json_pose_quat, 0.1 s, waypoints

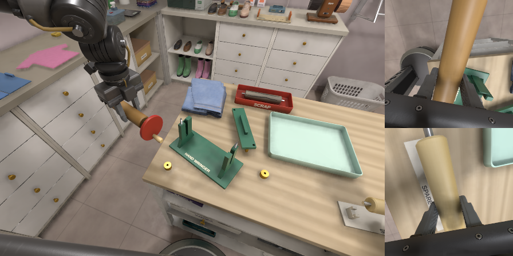R 307 -576 88, 24 -3 -97, 96 -13 24, 40. L 478 237 224, 0 0 -100, 84 -54 0, 40. Base. Camera 126 8 590, 65 7 -76, 10 -99 0
{"right": {"position": [0.307, -0.576, 0.088], "rotation": [0.092, 0.748, 0.652, 0.080], "gripper": 0.040}, "left": {"position": [0.478, 0.237, 0.224], "rotation": [0.001, -0.878, -0.479, 0.000], "gripper": 0.040}, "base": [0.000, 0.000, 0.000]}

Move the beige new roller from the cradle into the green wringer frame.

{"right": {"position": [0.318, -0.571, 0.097], "rotation": [0.082, 0.748, 0.655, 0.071], "gripper": 0.030}, "left": {"position": [0.479, 0.236, 0.225], "gripper": 0.031}}
